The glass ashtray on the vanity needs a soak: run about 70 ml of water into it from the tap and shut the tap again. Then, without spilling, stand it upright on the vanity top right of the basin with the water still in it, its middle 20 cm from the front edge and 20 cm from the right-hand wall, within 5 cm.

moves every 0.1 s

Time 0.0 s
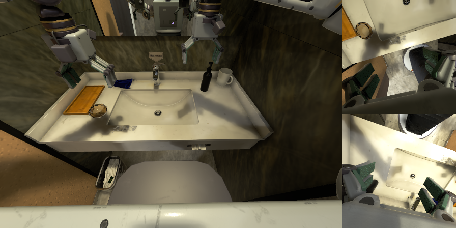C549 R532554364500600499400500498112e607512298 L438556330500600501600500501112e373499253

R501499499 L501499499
R500499499
R498500499500501501500
R495501499500502503500
R491503500499503505500
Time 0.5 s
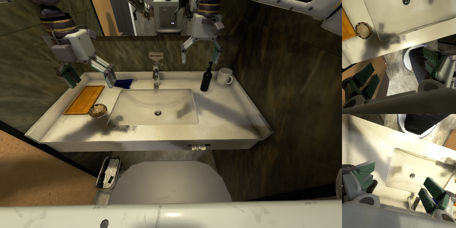C549 R530554364499600499400499500112e607513299 L438556331500600500600500501112e373499253

R487505501499504507500
R483507501498506509500
R479507502497508511500
R475507502496509512500
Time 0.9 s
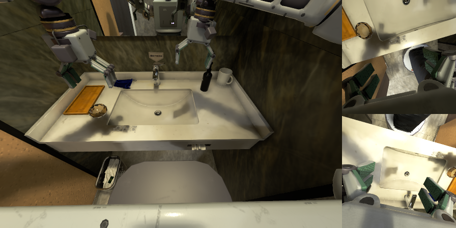C549 R523557365486599496401486509112e607516301 L438556331500600500600500501112e373499253

R472507503496511514500
R469508503495513516500e498512507 L500498498
R468506503493514517500
R466504504491515518500
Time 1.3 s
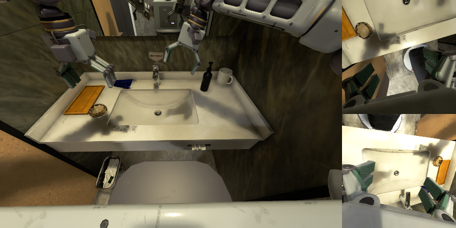C549 R510561367464593493410467528112e606521304 L438556330500600501600500501112e373499253

R465503506489517519500
R464501508487519520500
R465498509486520521500
R466496512484521522500
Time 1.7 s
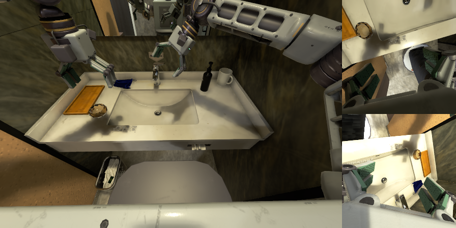C549 R494562371437577491433453558112e605529308 L438556330500600500600500501112e373499253

R469494515481522522500
R472493518479523522500
R475492521477523523500
R479493524476524523500
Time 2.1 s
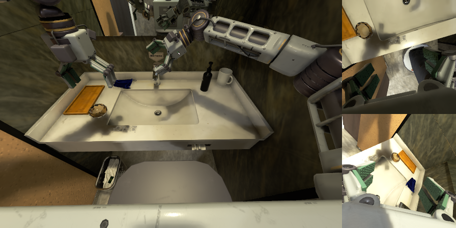C549 R481560379414552496472461588112e603539311 L438556330500600501600500501112e373499253

R484494528474524522500
R490495531473523522500
R495497534471523522500
R501500536471523522500
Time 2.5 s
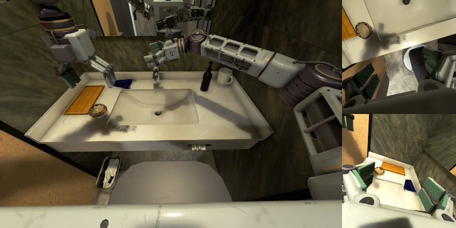C549 R476559392404524512512498599112e602549312 L438556330500600501600500501112e373499253

R506505536471522522500
R510509537471521522500
R514513537471521521500
R517516535472520519500
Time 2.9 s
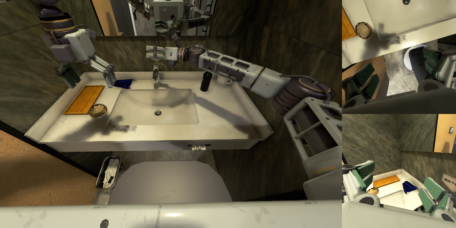C549 R479563408407505536534547582112e601560312 L438556330500600500600500501112e373499252

R519521533474519519500
R521524530475518518500
R522527527476517517500
R522526524478516516500
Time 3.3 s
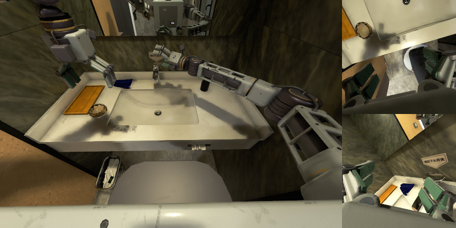C549 R487573422419501559535581547112e601568311 L438556330500600500600500501112e373499252

R521527520480515515500
R520526516482514513500
R519526513484512511500
R517523511486510510500
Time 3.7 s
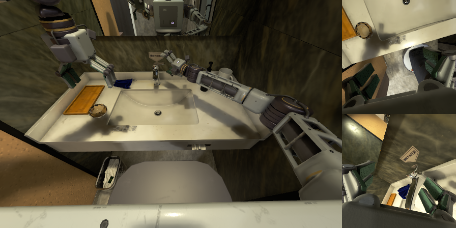C549 R495586430432505573524596516112e600576310 L438556330500600500600500501112e373499252

R515519509489509508500
R512516506491507506500
R509512503493505505500
R506507501496504504500e497502501
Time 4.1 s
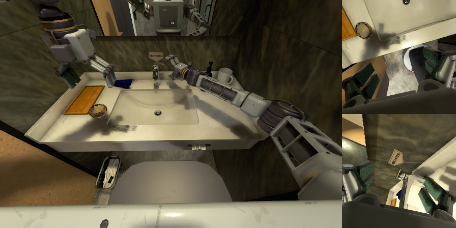C549 R501593433439509579514599499112e600580309 L438556330500600500600500501112e373499252

R504502500e498499501
R502499499499501500500e497499502
hold
R500498499500500500500
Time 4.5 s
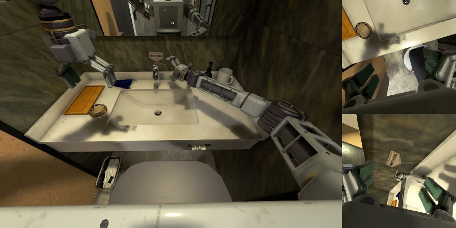C549 R501595433441510580513599497112e600580309 L438556330500600500600500501112e373499253

hold
L499500500501500500500
L496505502503501500500
L490512505506503499500
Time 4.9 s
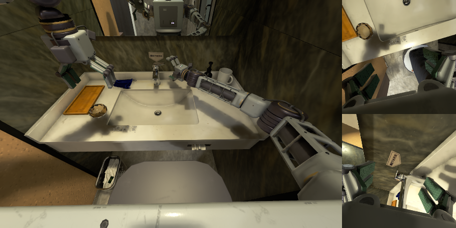C549 R501595433441510580513599497112e600580309 L437557331500600502600500501112e372500252

L481522509509504498500
L473529512512506497500
L470533513514506497500
L471533513515506498500
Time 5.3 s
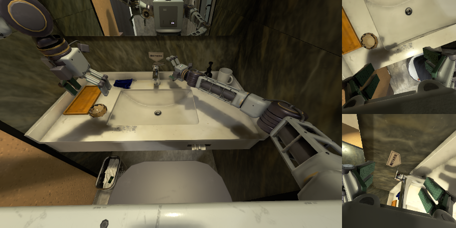C549 R501595433441510580513599497112e600580309 L426569336504598518600497493112e362514246

L475529512513506498500
L477526511512505498500
L479523510511504498500
L482520508510504499500
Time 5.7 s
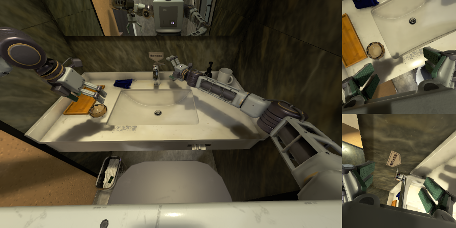C549 R501594433441510580513599497112e600580309 L416582342510593534599495484112e353537239

R501499498 L484517508509504499500
L485518507508504499500
L484519508508503499500e500550489
L482520508509503499500e503543485
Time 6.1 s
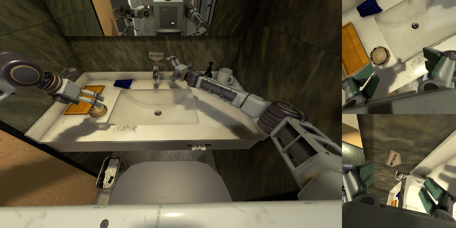C549 R501595433441510580513599497112e600580309 L409590346515588545597495478112e351562235

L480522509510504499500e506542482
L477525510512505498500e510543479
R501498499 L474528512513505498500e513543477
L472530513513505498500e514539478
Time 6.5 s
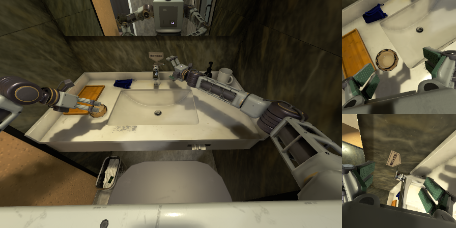C549 R501595433441510580513599497112e600580309 L398602351521579557595497470112e355582225

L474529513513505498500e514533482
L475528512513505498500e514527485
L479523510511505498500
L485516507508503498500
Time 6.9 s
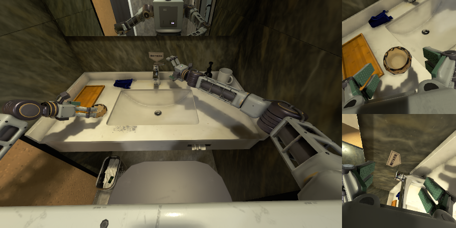C549 R502595433441510580513599497112e600580309 L387615356529567568592499462112e362594218

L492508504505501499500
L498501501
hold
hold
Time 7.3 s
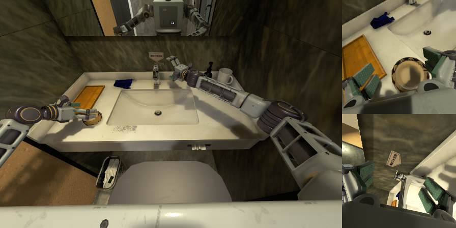C549 R502595433441510580513599497112e600580309 L385617358530564571592500461112e363597217

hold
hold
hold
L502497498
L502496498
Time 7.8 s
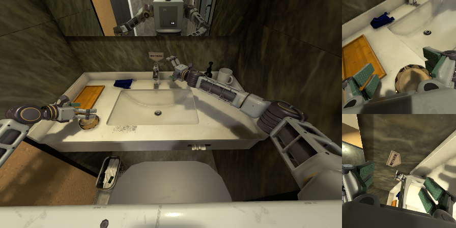C549 R502595433441510580513599497112e600580309 L385617357530564571592500461112e363597217

hold
hold
L500498494
L500498487
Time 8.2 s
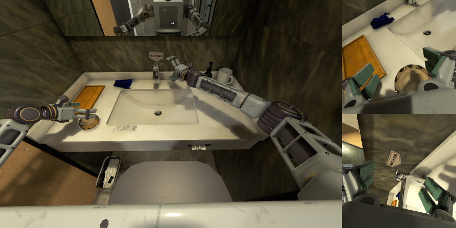C549 R502595433441510580513599497112e600580309 L385617357530564571592500461112e363597216

L499498476
L498498467
L497498463
L497498465
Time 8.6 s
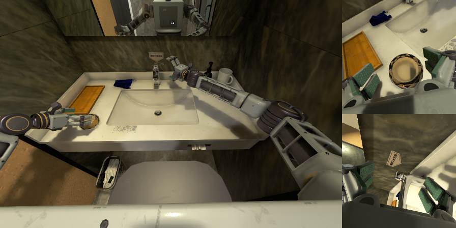C549 R502595433441510580513599497112e600580309 L384617344530564571592500461112e370602205

L498498473
L499498483
L500498492
L501499498499501500500
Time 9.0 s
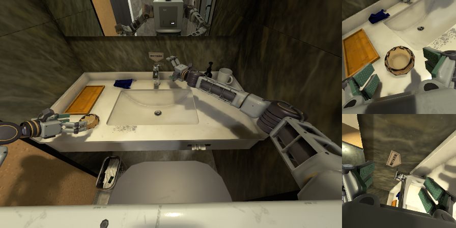C549 R501595434441510580513599497112e600580309 L383617336530564571592500461112e374604198

hold
L501498499
hold
hold
